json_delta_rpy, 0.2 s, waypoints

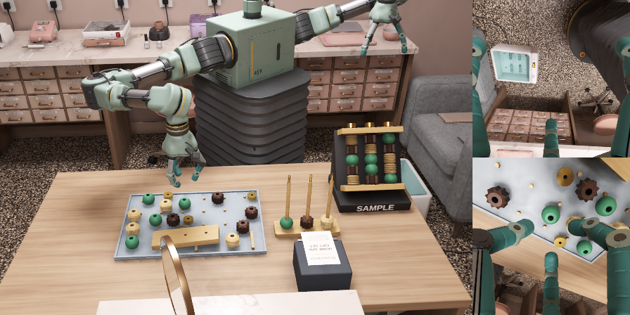R 301 -493 128, 1 1 -100, -57 -82 -1, 45, tips 0 -31 146, 26 15 146, -26 15 146. L 351 285 340, 0 0 -100, 0 -100 0, 142, tips 0 82 147, 71 -41 147, -71 -41 147. Base. Camera 1208 -1007 859, -66 52 -54, 62 78 -2

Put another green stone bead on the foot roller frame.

{"right": {"position": {"x": -46.7, "y": -31.1, "z": -21.5}, "rotation": {"roll": -0.4, "pitch": 0.3, "yaw": 5.5}, "index": {"index_x": 0.2, "index_y": 0.2, "index_z": 0.1}, "middle": {"middle_x": -0.3, "middle_y": 0.2, "middle_z": 0.1}}, "left": {"position": {"x": 0.1, "y": 0.0, "z": 0.0}, "rotation": {"roll": 0.0, "pitch": -0.1, "yaw": 0.0}}}
